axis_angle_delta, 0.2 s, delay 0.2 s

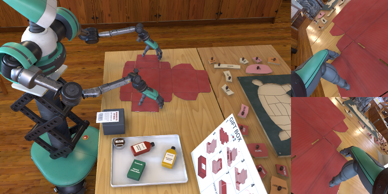R 615 77 819, -8 -4 -100, 92 39 -9, 96, tips 15 -12 123, 21 106 124, 4 110 124, -13 107 122, -28 104 102. L 481 543 820, -10 -1 -99, -99 -13 10, 96, tips 15 12 123, 21 -106 124, 4 -108 125, -13 -107 122, -28 -104 102. Base. Camera 942 -1021 1892, -23 71 -66, 95 30 -1

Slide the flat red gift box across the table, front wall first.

right position: -4.4 0.0 -0.2; rotation: -0.19 0.25 0.95 1.9; thumb: 0.0 0.0 0.0; index: 0.0 0.0 0.0; middle: 0.1 -0.4 0.1; ring: 0.0 0.0 0.0; little: 0.0 0.0 0.0
left position: -5.7 -0.5 -0.1; rotation: -0.24 0.27 0.93 1.9; index: 0.0 0.0 0.0; middle: 0.0 0.2 0.0
base: 0.0 0.0 0.0
